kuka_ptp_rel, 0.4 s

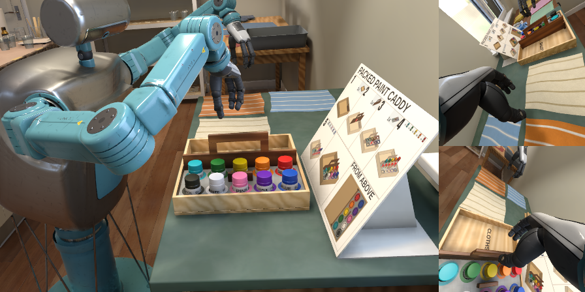R joints 114 32 -66 101 100 -79 3, 518 -48 203, 0 0 -100, 35 94 0, 47, tips 15 16 124, 21 78 125, 4 78 125. L joints 128 82 -80 95 114 -87 -27, 493 413 204, 0 0 -100, -68 73 0, 54, tips 15 -12 124, 22 -81 126, 4 -81 126. Torso joints 136. Base. Camera 674 -914 518, -19 89 -42, 98 17 -7

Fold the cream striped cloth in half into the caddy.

R: PTP_REL {A1 -0.04, A2 0.27, A3 0.10, A4 0.25, A5 0.08, A6 0.02, A7 0.00}
L: PTP_REL {A1 0.12, A2 0.00, A3 0.08, A4 0.30, A5 -0.06, A6 -0.05, A7 0.31}
L: GRIP(53.9)
SET_base({forward 21.0, left 63.6, turn_left 0.02})
